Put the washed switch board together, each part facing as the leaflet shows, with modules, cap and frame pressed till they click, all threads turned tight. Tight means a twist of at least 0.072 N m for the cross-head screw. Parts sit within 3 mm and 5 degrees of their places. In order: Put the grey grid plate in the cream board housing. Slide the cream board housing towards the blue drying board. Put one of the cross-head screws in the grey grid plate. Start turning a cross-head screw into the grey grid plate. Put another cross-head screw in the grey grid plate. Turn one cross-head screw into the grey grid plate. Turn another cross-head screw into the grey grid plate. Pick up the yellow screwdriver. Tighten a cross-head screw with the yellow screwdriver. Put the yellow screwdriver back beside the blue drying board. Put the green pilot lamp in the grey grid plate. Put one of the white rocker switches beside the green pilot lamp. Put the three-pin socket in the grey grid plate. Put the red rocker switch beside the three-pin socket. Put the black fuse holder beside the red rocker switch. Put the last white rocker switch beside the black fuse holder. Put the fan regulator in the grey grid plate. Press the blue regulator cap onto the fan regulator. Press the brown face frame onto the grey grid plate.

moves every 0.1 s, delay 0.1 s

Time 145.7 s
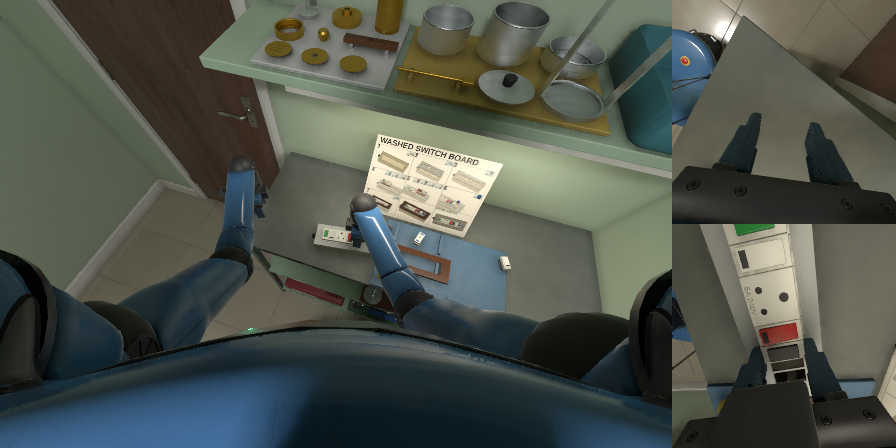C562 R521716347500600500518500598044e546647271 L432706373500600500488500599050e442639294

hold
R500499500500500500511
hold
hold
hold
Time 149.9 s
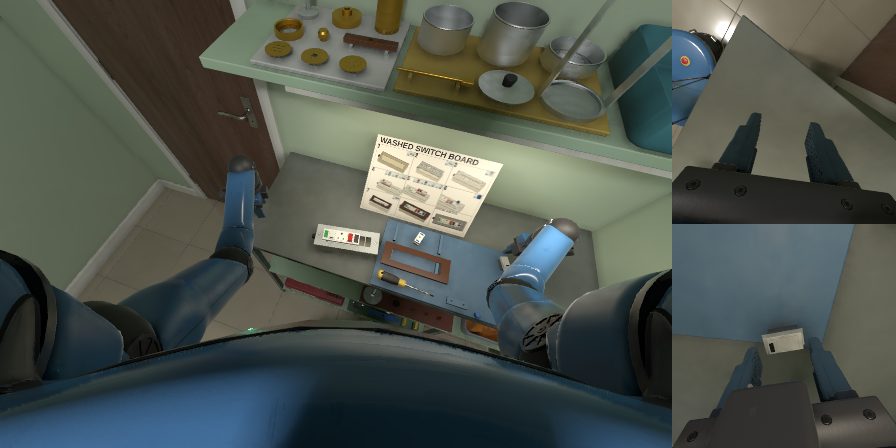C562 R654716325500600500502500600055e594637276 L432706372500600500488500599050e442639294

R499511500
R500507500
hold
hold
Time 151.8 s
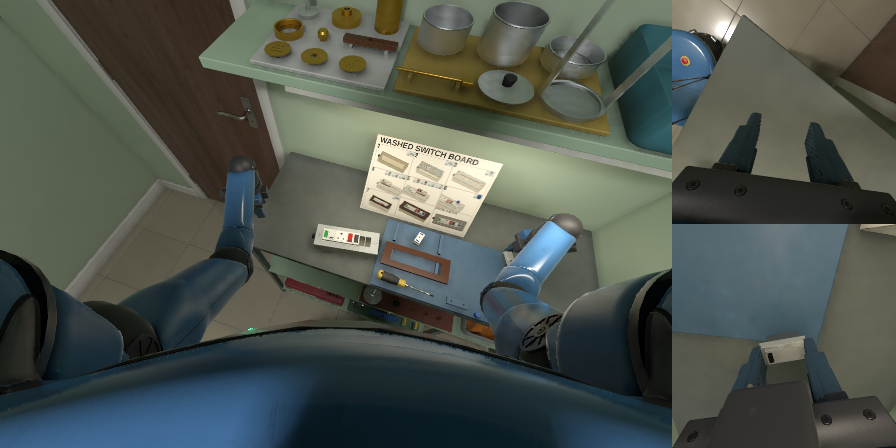C562 R650708326501600500502500600044e591639274 L432706372500600500488500599050e442639294

R442493509499502500500
R440498510500502500500
R440501509500502501500
R440501509500502501500
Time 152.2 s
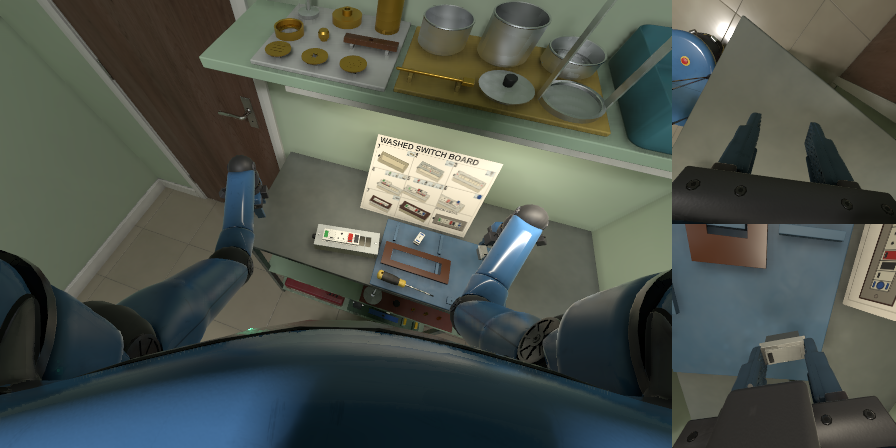C562 R621705330501600500506500600044e573647267 L432706372500600500488500599050e442638293

R440501510500502501500
R440500510500502501500
R440500510500502501500
R440501510500503501500
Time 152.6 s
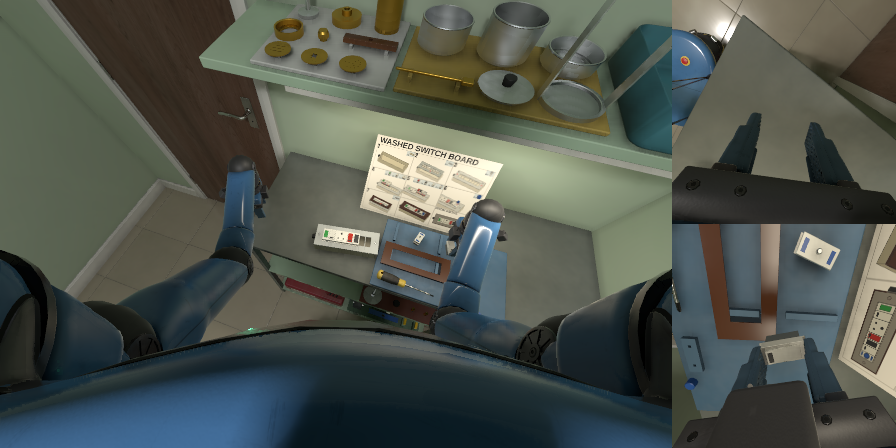C562 R595705335501600499509500600044e563650262 L432706372500600500488500599050e442639294

R439501509
R440500509501502501500
R440500510501502501500
R439500510500502501500
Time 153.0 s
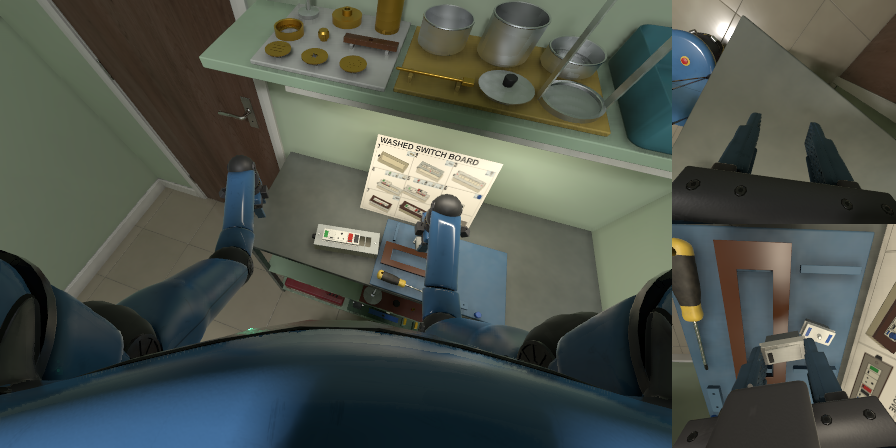C562 R572705338500600500512500599044e559651260 L432706372500600500488500599050e442639294

R440500510500502501500
R441500510500502501500
R444500509500502501500
R449500509500502501500
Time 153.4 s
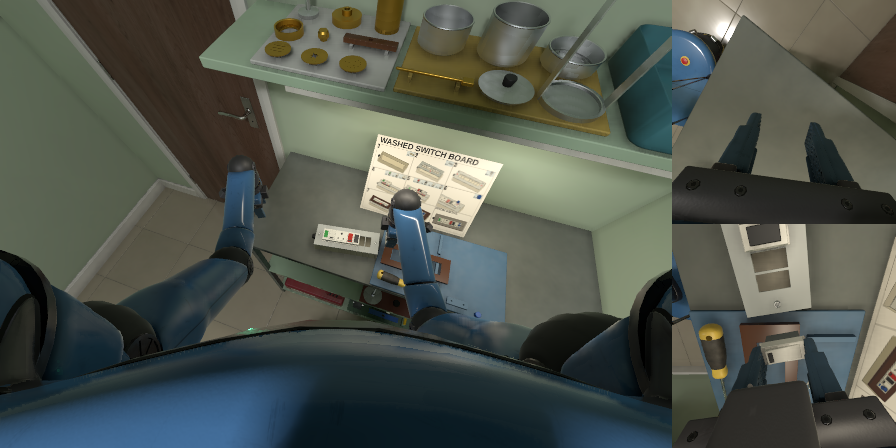C562 R545705343500600500515500599044e554650263 L432706372500600500488500599050e442639294

R458501507500502500500
R467501506
R478503503
R488503502
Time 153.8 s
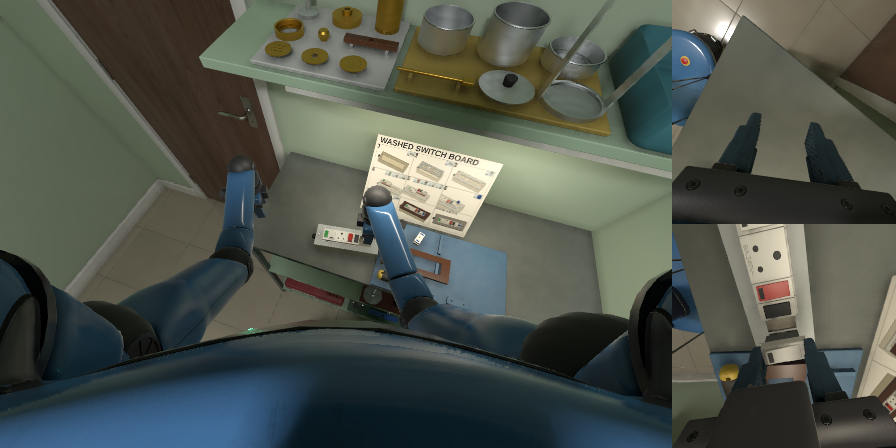C562 R529706345501600500517500599044e549649268 L432706372500600500488500599050e442639293

hold
R499500500
R500500500
hold
R500501500
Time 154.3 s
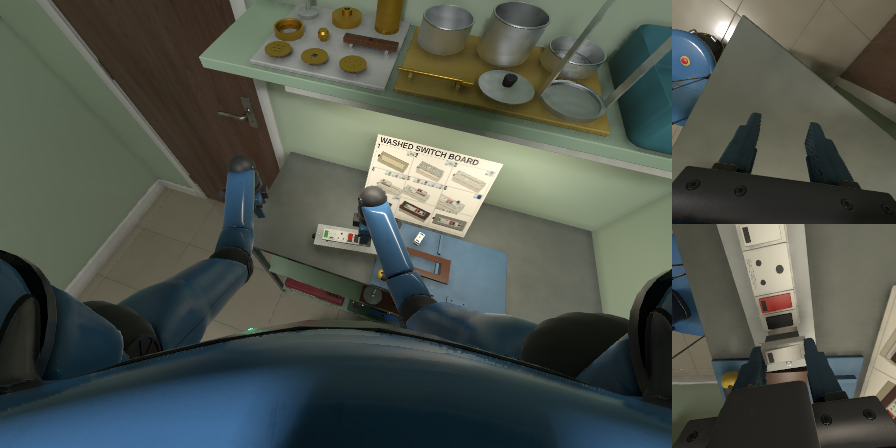C562 R526707346500600500517500599044e548648269 L432706372500600500488500599050e442639294

R500505500500501501500
R500509499
R501510499500500500500
R501509500
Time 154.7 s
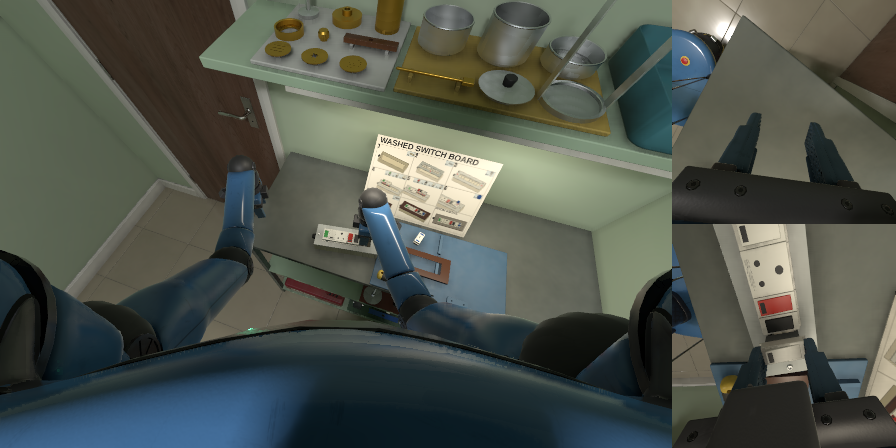C562 R526709346499600500518501598044e548648269 L432706372500600500488500599050e442639294

R500506500
R500503501
hold
R499501500
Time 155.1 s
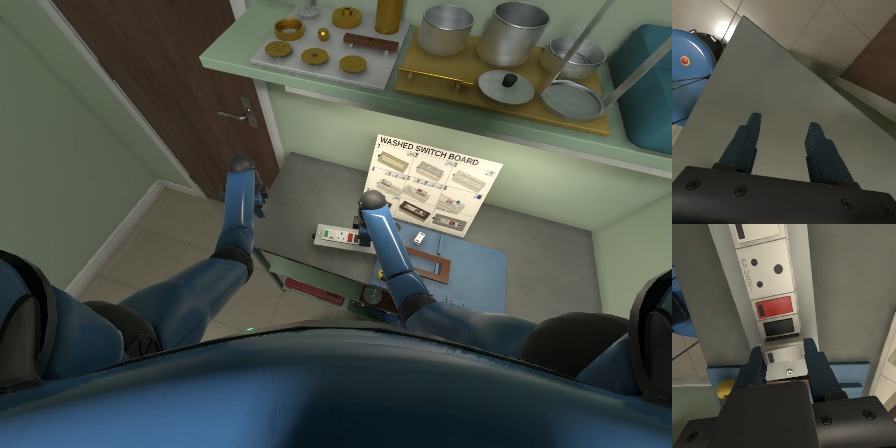C562 R527712346500600500518500598044e548648269 L432706373500600500488500599050e442639294

hold
R499502499
R500502499
R501503499
hold
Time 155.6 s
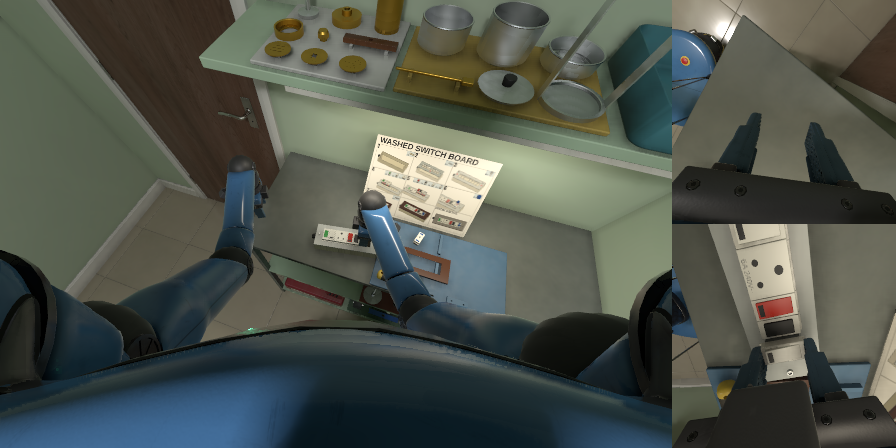C562 R526712346500600500518500598044e548648269 L432706373500600500488500599050e442639294

hold
hold
hold
R500504500
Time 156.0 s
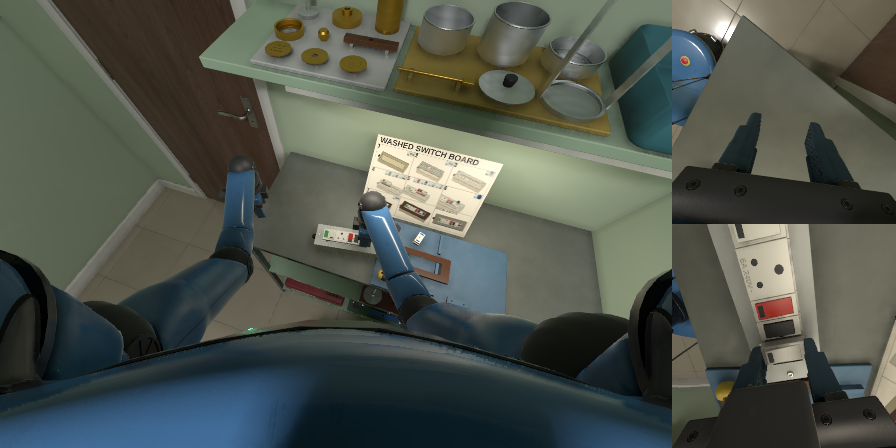C562 R527713345500600500518500598044e548648269 L432706372500600500488500599050e442639293

R500508500
R500509500
R500509500
R500509500
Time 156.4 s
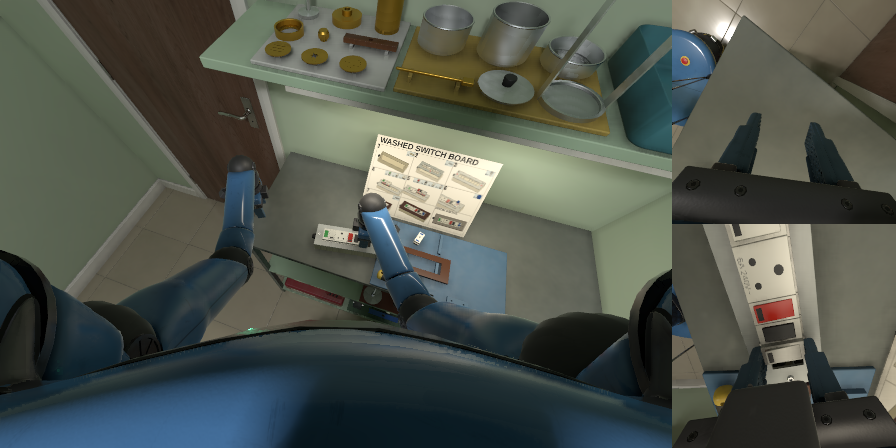C562 R527715346500600500518500598044e548648270 L432706373500600500488500599050e442639294

R500511500
R500511500
hold
R500505500
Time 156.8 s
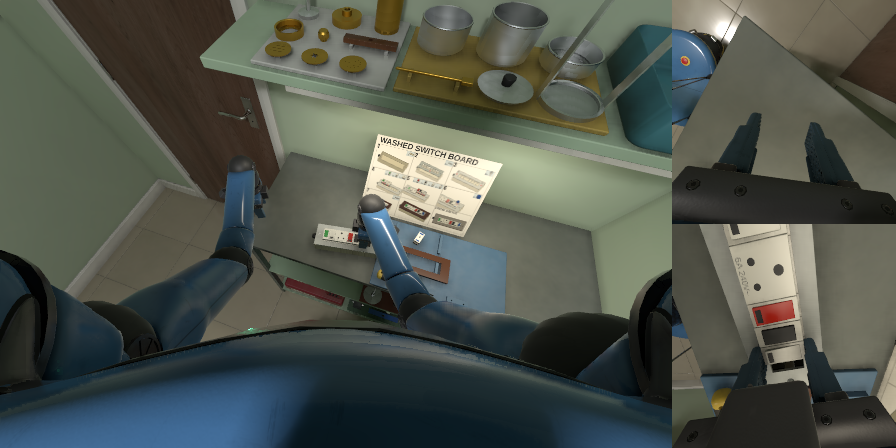C562 R527717347500600500518500598044e548648271 L432706373500600500488500599050e442639295

R500501500
hold
hold
hold
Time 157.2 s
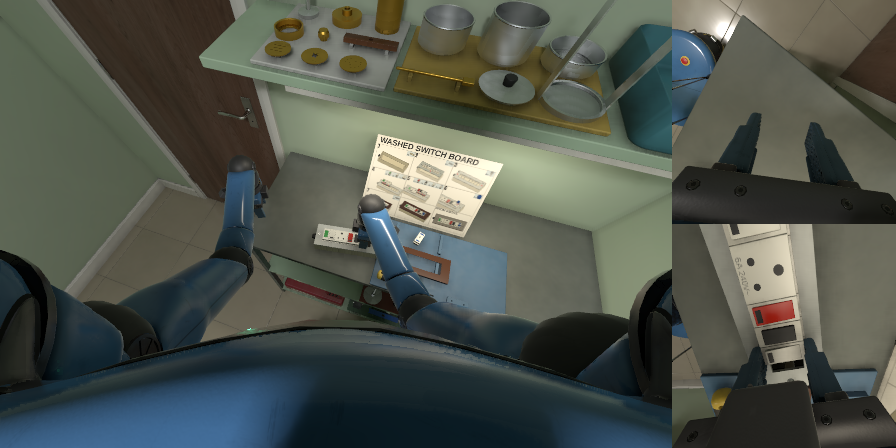C562 R527716345500600500518500598044e548648269 L432706372500600500488500599050e442639293

R500499500
hold
hold
R500500500
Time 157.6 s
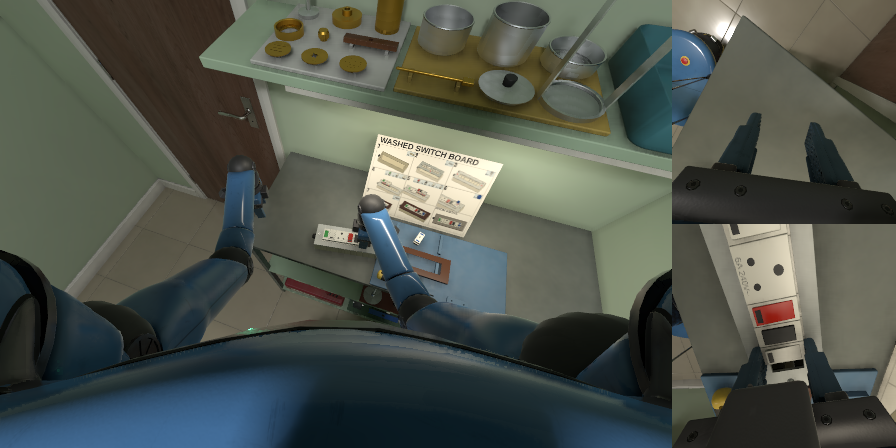C562 R527716346500600500518500598044e548648269 L432706372500600500488500599050e442639294

R500500500500500500511
hold
hold
hold
hold
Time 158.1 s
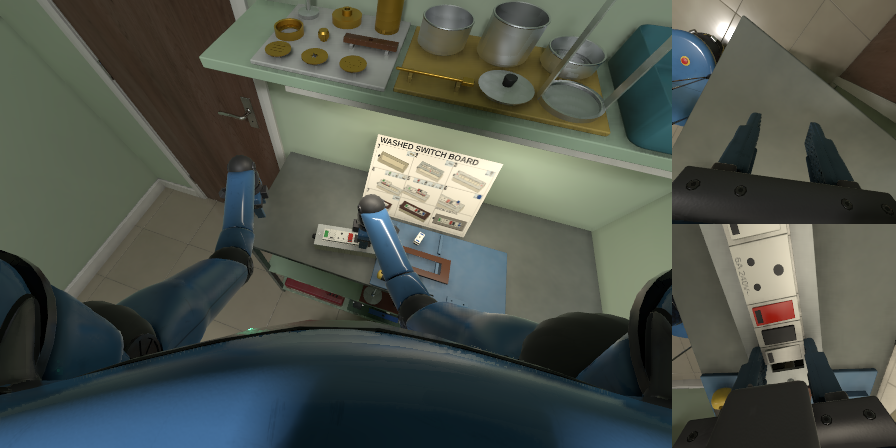C562 R527716346500600500517500598046e548648269 L432706373500600500488500599050e442639294

hold
hold
hold
R500493499
R502487500
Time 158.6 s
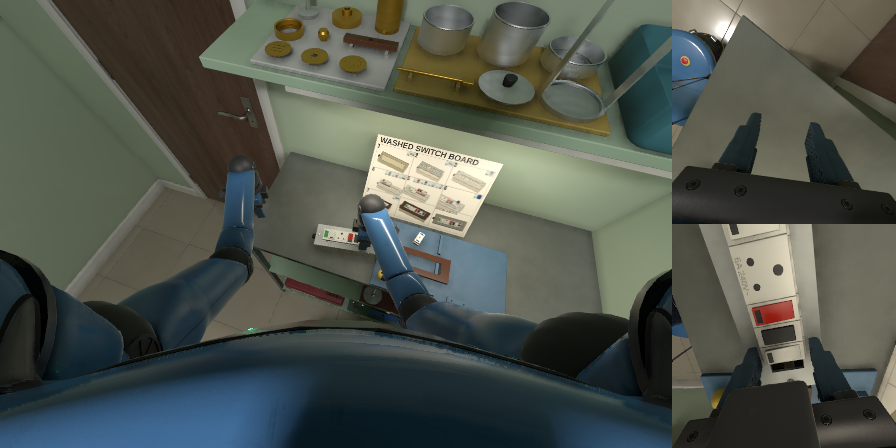C562 R527716346500600500518500598055e548648269 L432706372500600500488500599050e442639294

R514483501500504500500
R529482502500508500500
R545489502500511500500
R557496503500514500500
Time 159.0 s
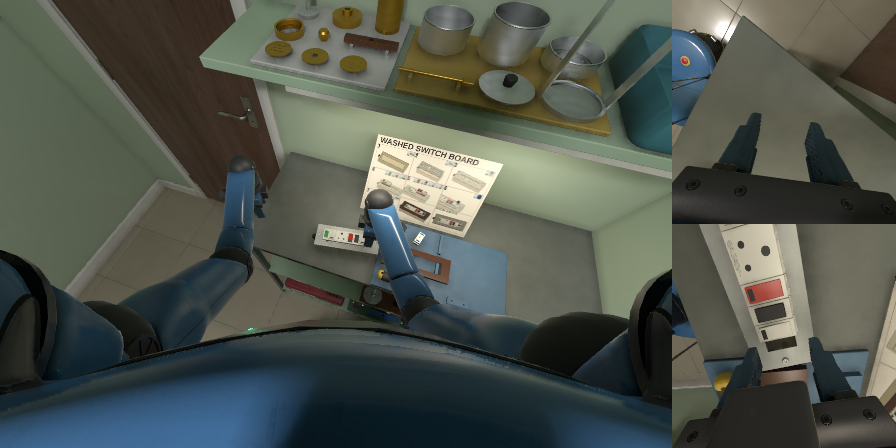C562 R533709346500600500524500597055e550649268 L433706372500600500488500599050e442639293

R562499504500516500500
R562500504500516500500
R558501504500515499500
R553501504500514499500
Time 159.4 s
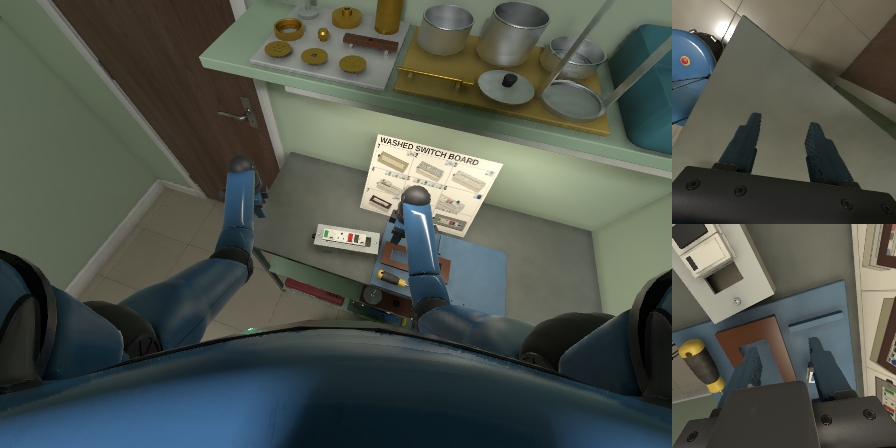C562 R559708348499600500545500589055e556649268 L432706372500600500488500599050e442639294

R542504503500511499500
R531509502500508499500
R517511501500505499500
R506510500
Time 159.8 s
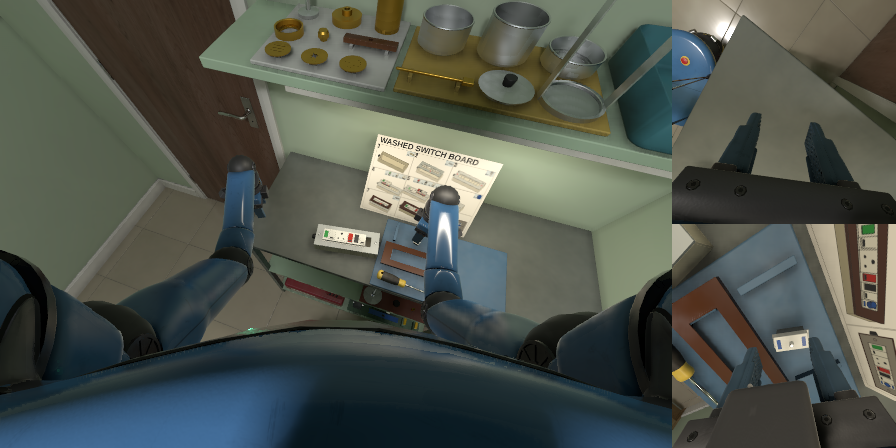C562 R578711349499600500560501580055e561648271 L432706372500600500488500599050e442639293

hold
R500501500
hold
hold
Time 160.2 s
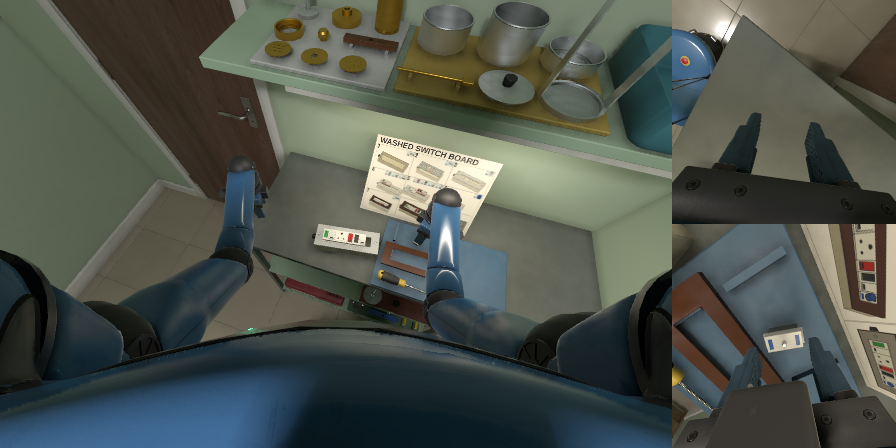C562 R580713349500600500561500579055e562648271 L432706372500600500488500599050e442639294

R500503500
R501507500
R501511500
R500513500
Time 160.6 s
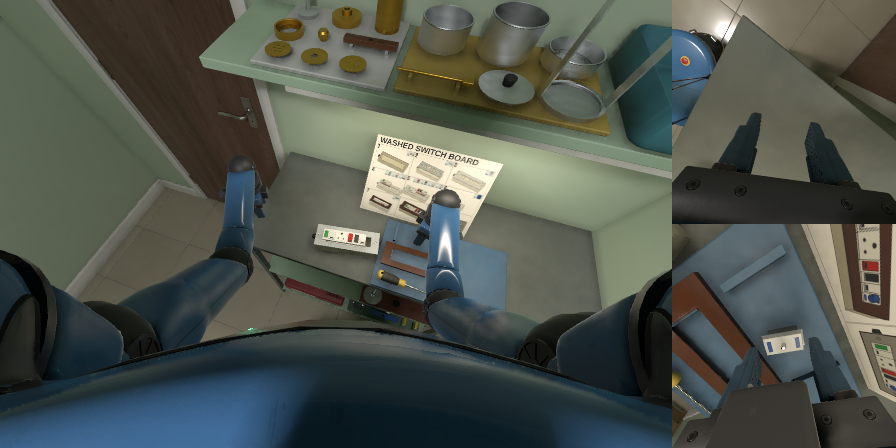C562 R580716349500600500561500579055e562647272 L432706372500600500488500599050e442639294

R500511500
R500507500
hold
hold
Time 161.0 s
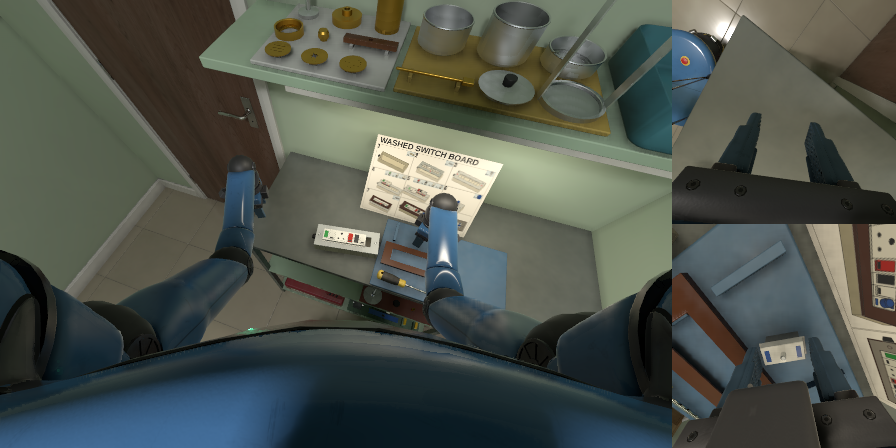C562 R580720349500600500561500579055e562647272 L432706372500600500488500599050e442639293

hold
R500500500500500500475
hold
hold
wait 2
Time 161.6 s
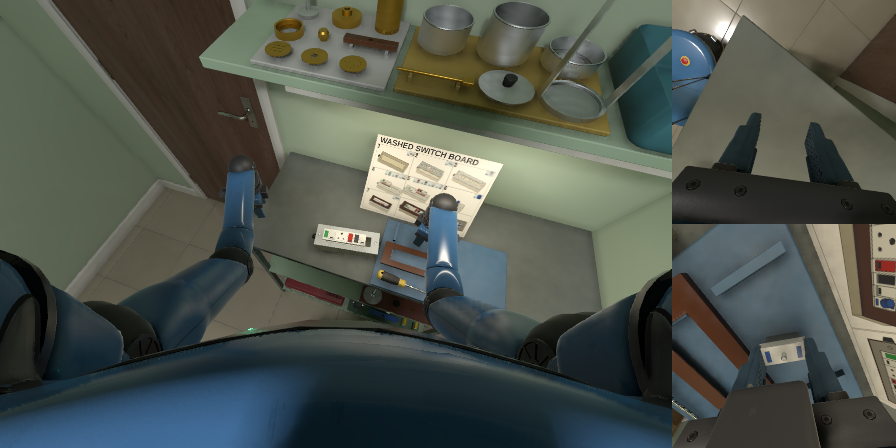C562 R580720349500600500561500579044e562647272 L432706372500600500488500599050e442639294

hold
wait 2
R500493500
R499485499
R496473499500498500500
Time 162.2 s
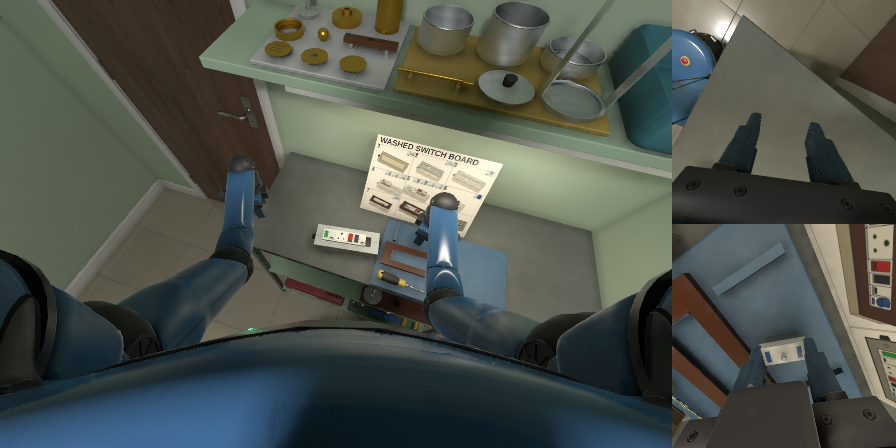C562 R580718349500600500561500579044e562647272 L432706372500600500488500599050e442639293

R489466498500496500500
R469473497499491500500
R450485495499486500500
R441493494500484500500
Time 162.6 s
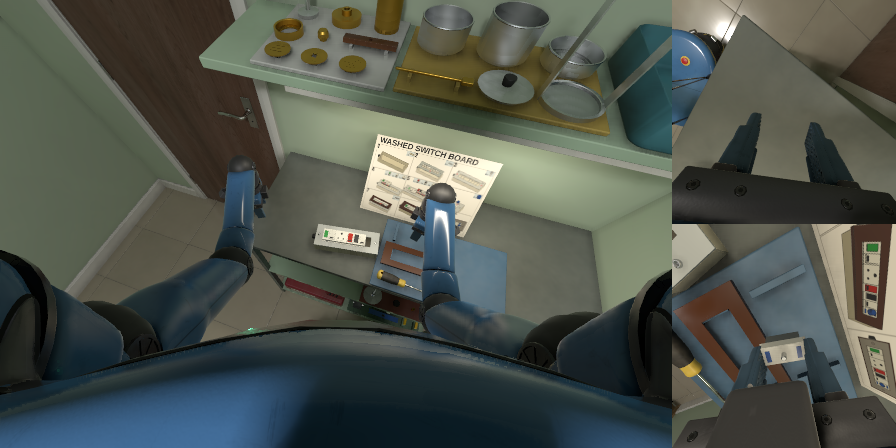C562 R570706348500600500553500585044e560648270 L432706372500600500488500599050e442639294

R440498494500483501500
R443500495499483501500
R448501495500485501500
R458501496500488501500
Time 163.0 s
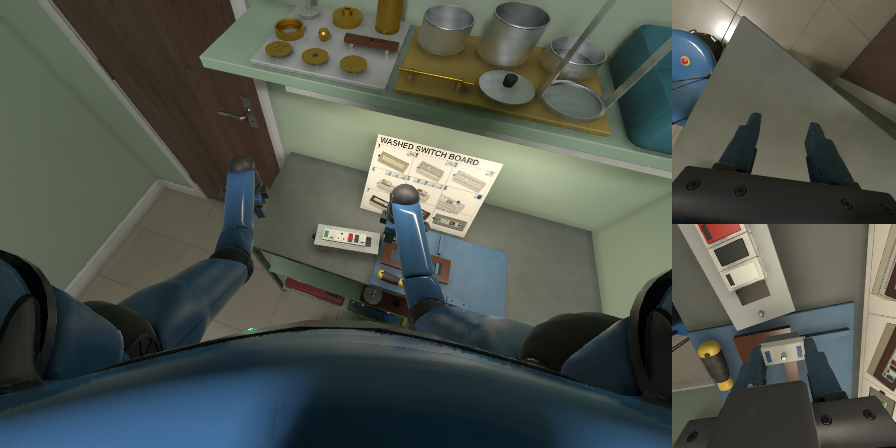C562 R545705346501600500530500595044e554649267 L432706372500600500488500599050e442639294

R467502496500491501500
R479503498500494501500
R489504499500496500500
R495502499
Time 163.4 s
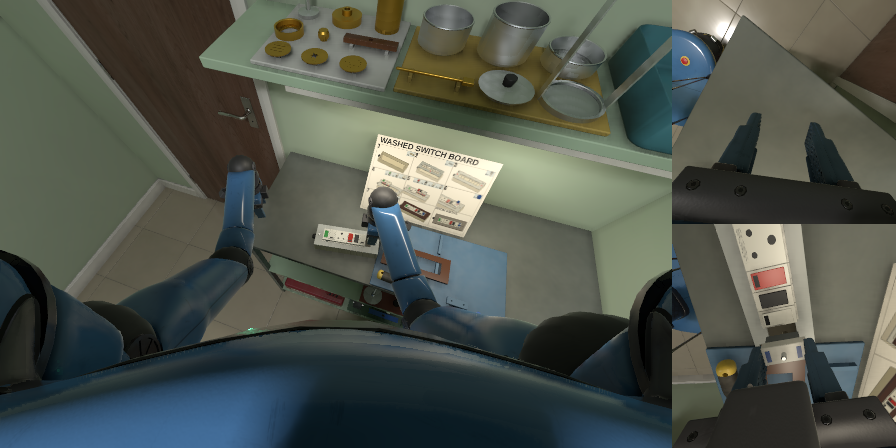C562 R532707345500600500517500598044e550649267 L432706372500600500488500599050e442639294

hold
R500500500
hold
R500500500
R500504500
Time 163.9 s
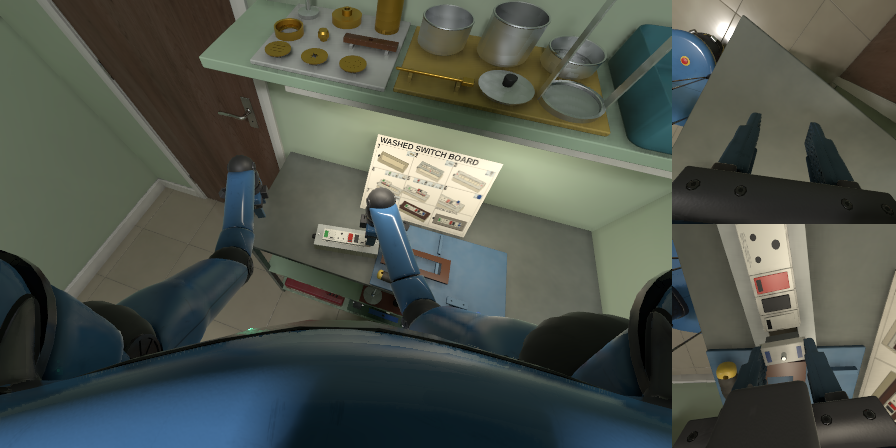C562 R532707345500600500517500599044e550649267 L432706372500600500488500599050e442639294

R501509500
R501511500
R500509500
R500506500
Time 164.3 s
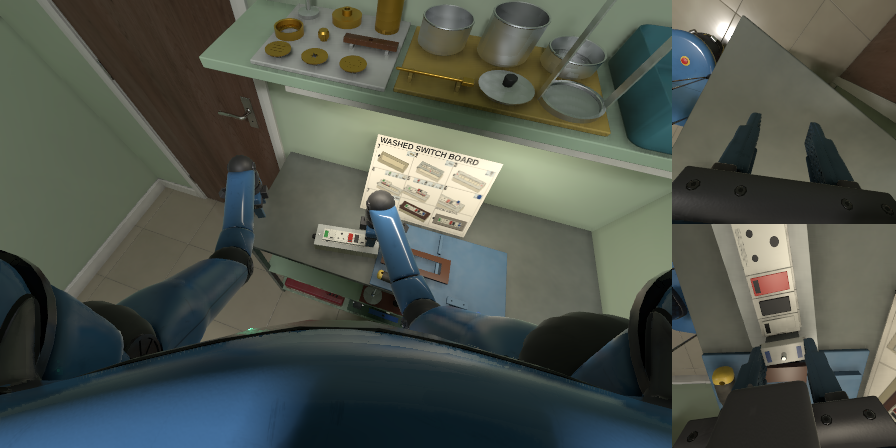C562 R532711345500600500517500599044e550649267 L432706372500600500488500599050e442639294

R501503500
R500501501
R499501501
R499501500
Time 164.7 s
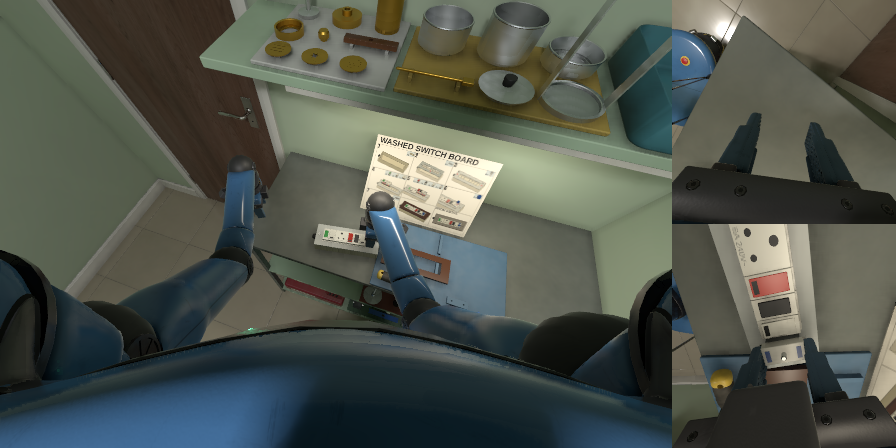C562 R532712345500600500517500599044e550649267 L432706373500600500488500599050e442639294

R499501499
R500502499
R501502499
hold
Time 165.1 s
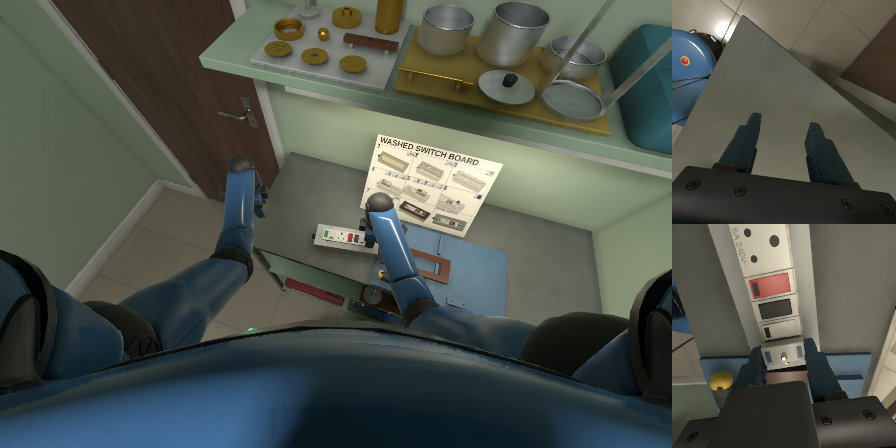C562 R532713344500600500517500599044e550649267 L432706372500600500488500599050e442639293

hold
hold
hold
R501504500
R501508500
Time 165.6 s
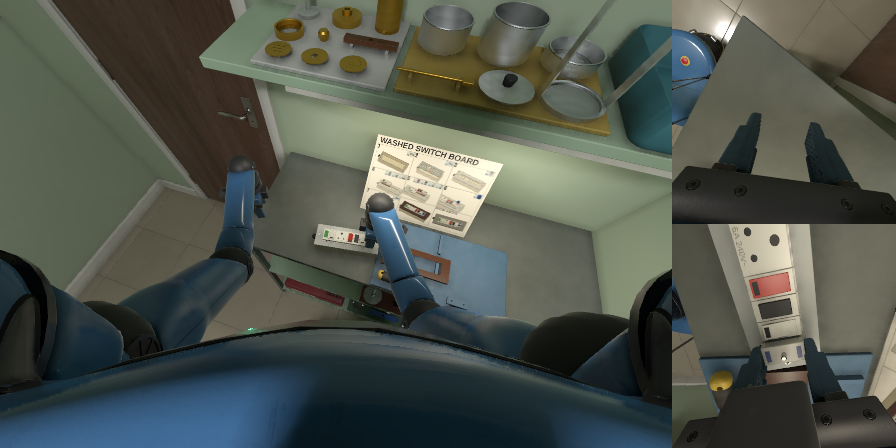C562 R532713345500600500517500599044e550649267 L432706372500600500488500599050e442639294

R500509500
R500509500
R501509500
R501511500
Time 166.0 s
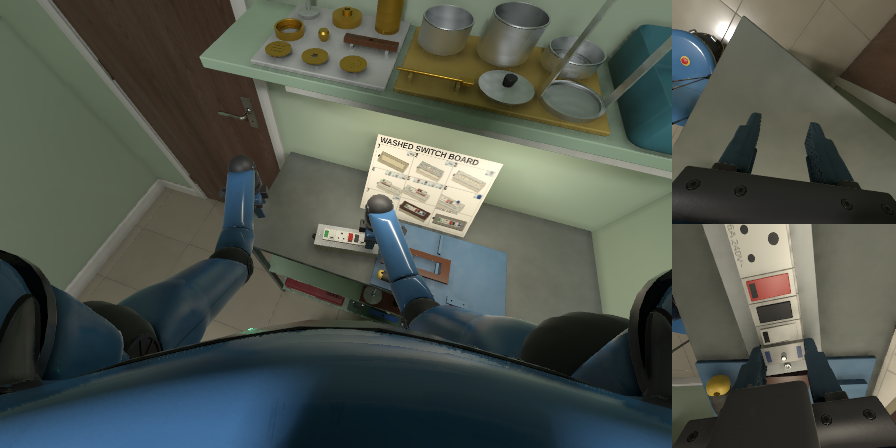C562 R532715345500600500517500599044e550649268 L432706373500600500488500599050e442639294

R501511500
hold
R501505500
R501501500
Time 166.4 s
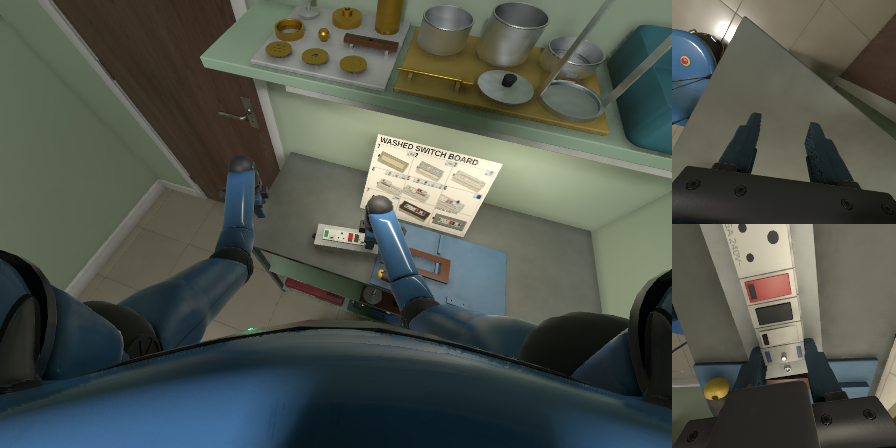C562 R532717346500600500517500599044e550649268 L432706373500600500488500599050e442639294

hold
R500500500
hold
hold
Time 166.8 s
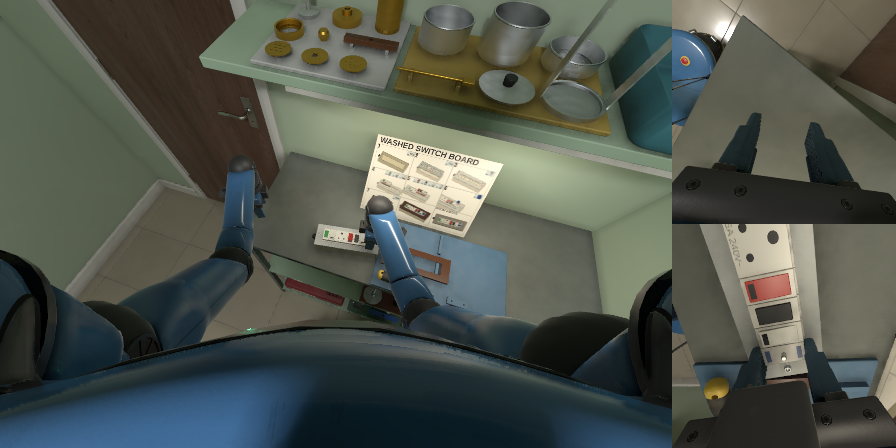C562 R532716345500600500517500599044e550649267 L432706372500600500488500599050e442639293

R500500500500500500511
hold
hold
hold
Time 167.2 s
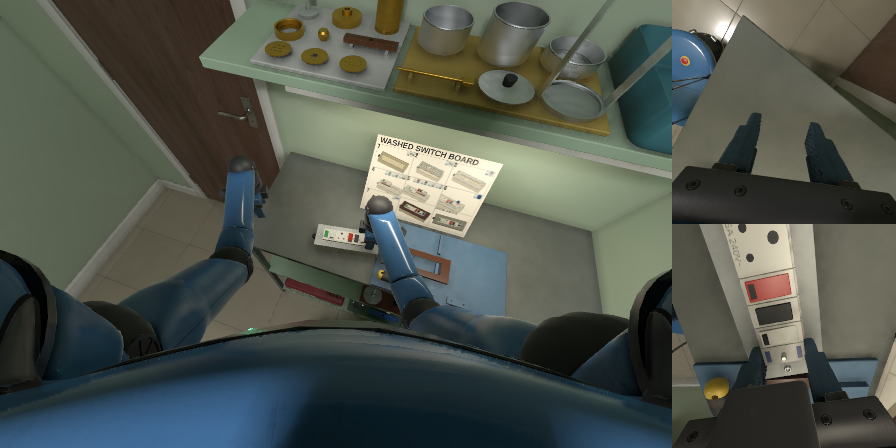C562 R532716345500600500517500599051e550649267 L432706372500600500488500599050e442639294

hold
hold
R500493500
R502486498
R512482491
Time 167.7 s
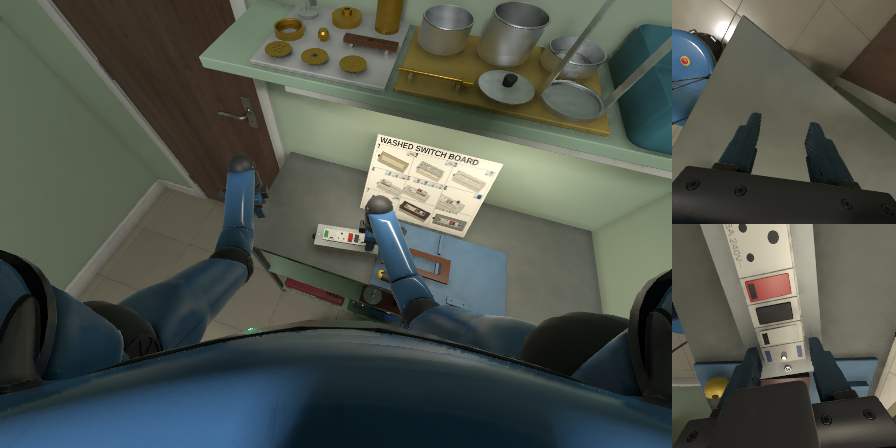C562 R532715345500600500517500599055e550649267 L432706372500600500488500599050e442639294

R524482483
R537488473
R546496466
R550500463
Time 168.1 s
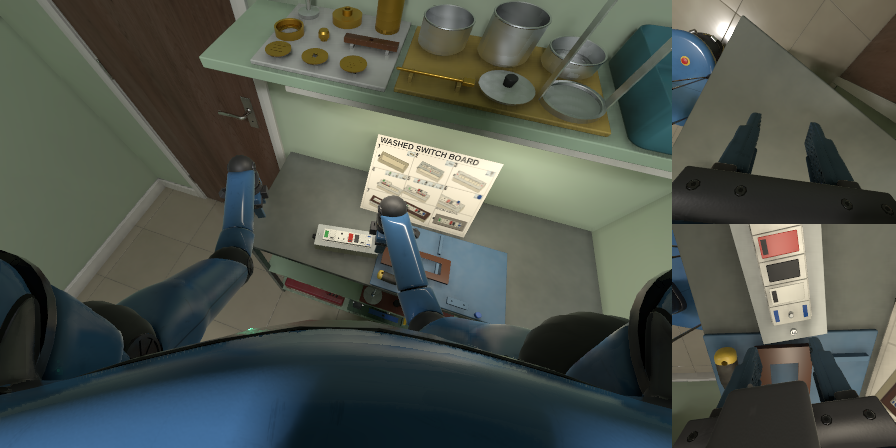C562 R542708337500600500517500599055e554651258 L432706372500600500488500599050e442638293

R550501462
R551501462
R551500463
R551500463
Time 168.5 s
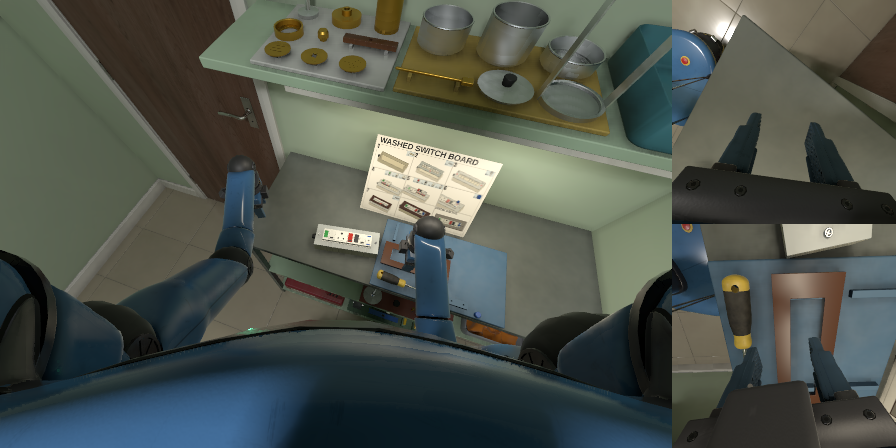C562 R564708322499600501517500599055e555652242 L432706373500600500488500599050e442639294

R550501463
R551501463
R551500462
R551500462
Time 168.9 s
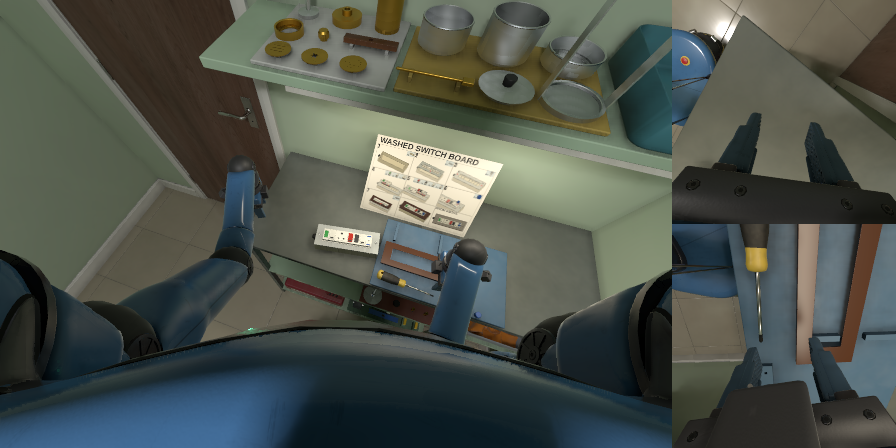C562 R586708305499600501517499599055e550652234 L432706372500600500488500599050e442639294

R550501463
R548501465
R544503468
R533510476
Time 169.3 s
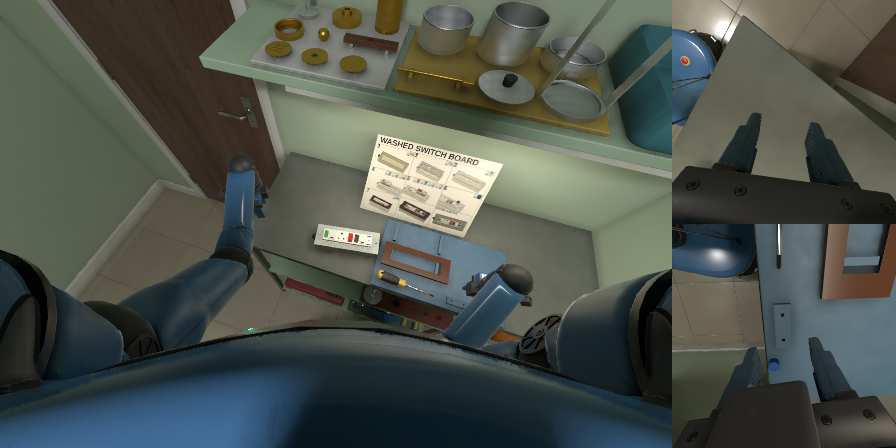C562 R608708289499600501517499599055e548652237 L432706372500600500488500599050e442639294

R522516484
R511516491
R504512497
R501506499
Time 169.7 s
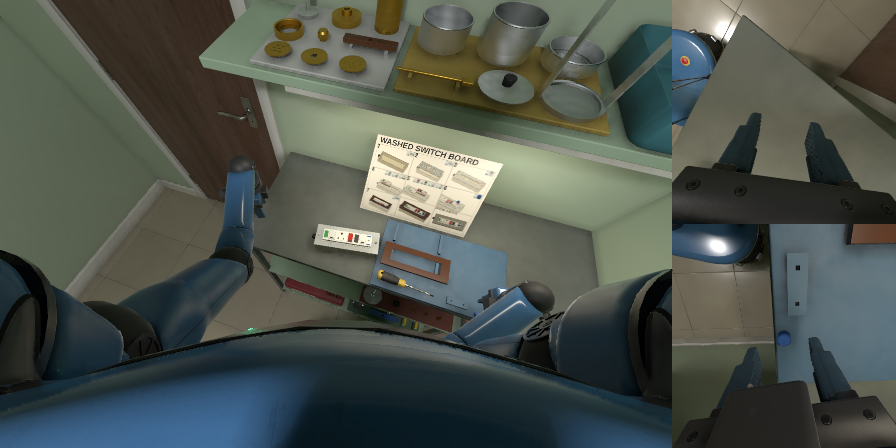C562 R618714282499600500517500599055e550652240 L432706372500600500488500599050e442639294

hold
hold
R501504500500500500477
R501509501
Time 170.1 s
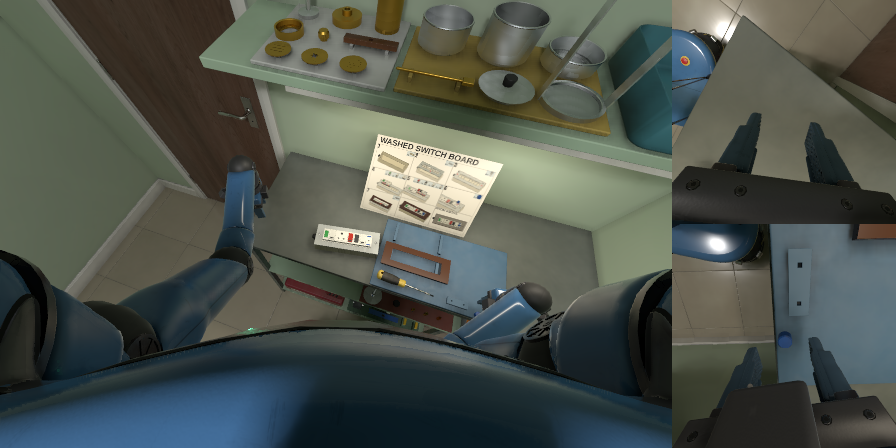C562 R619716281500600500517500599055e550652240 L432706372500600500488500599050e442639294

R501514501
R500517500
R500515499
R500509500
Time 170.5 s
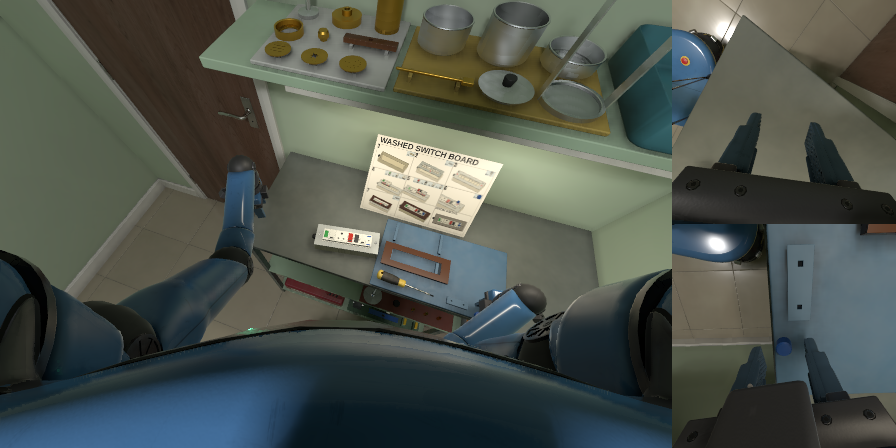C562 R619722282500600500517500599038e551652241 L432706372500600500488500599050e442639294

R500504500
hold
hold
hold
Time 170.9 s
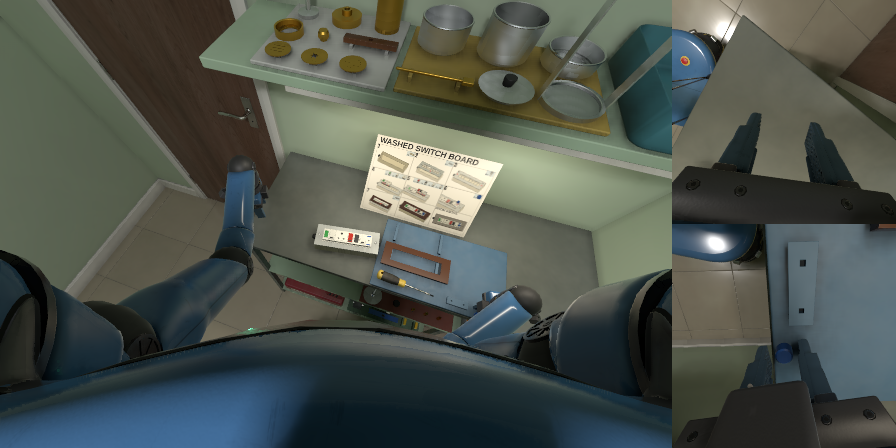C562 R619724282500600500517500599032e551652241 L432706372500600500488500599050e442639294

R500499500500500500476
hold
hold
hold
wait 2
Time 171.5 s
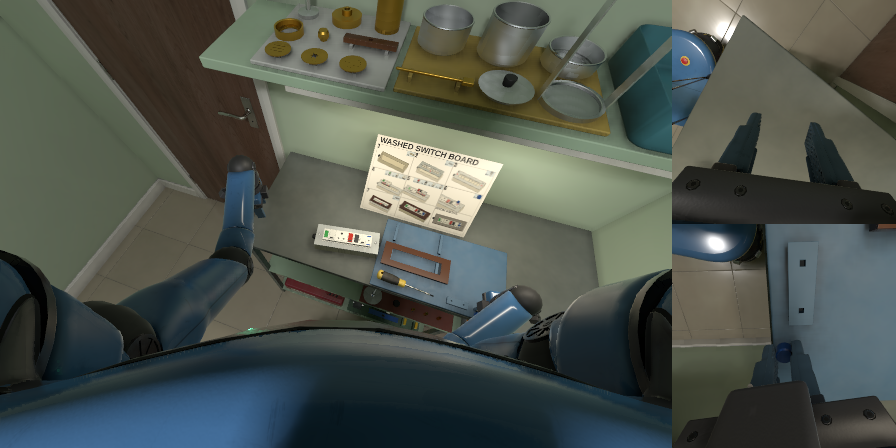C562 R619724282500600500517500599018e551652241 L432706372500600500488500599050e442639294

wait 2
R500493500
R499484500
R496472502
R490463507
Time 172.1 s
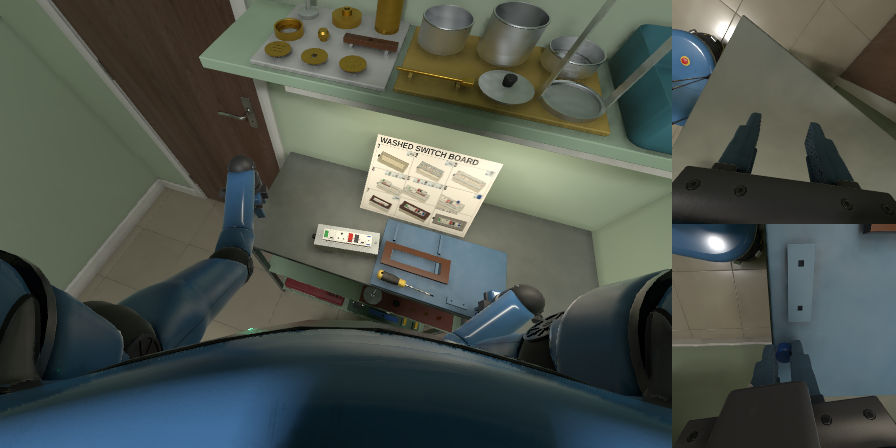C562 R619721282500600500517500599018e551652241 L432706372500600500488500599050e442639294

R475470518
R459483530
R450493536
R448498537
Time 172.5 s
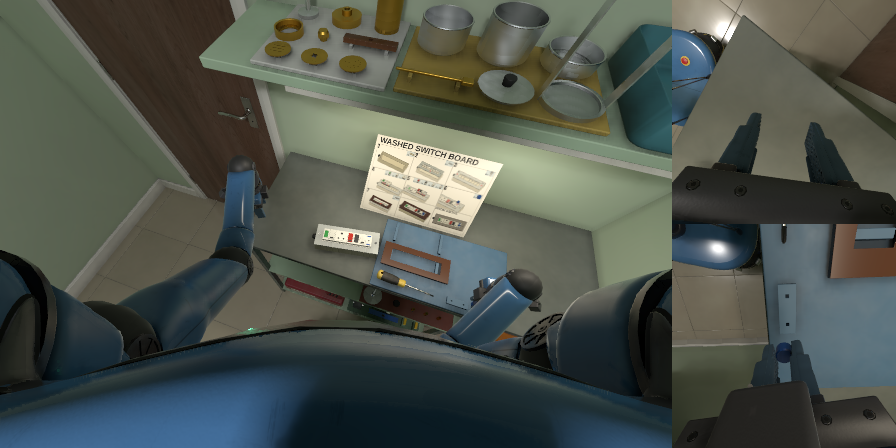C562 R608708290500600500517500599018e548652237 L432706373500600500488500599050e442639294

R448501537
R449501537
R448500537
R448501537
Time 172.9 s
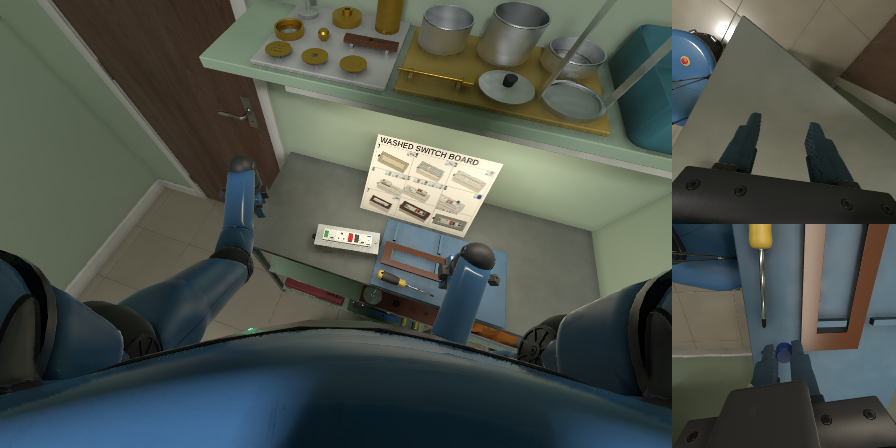C562 R583708308501600500517500599018e552652235 L432706372500600500488500599050e442639294

R448501538
R448500538
R447500538
R448501537
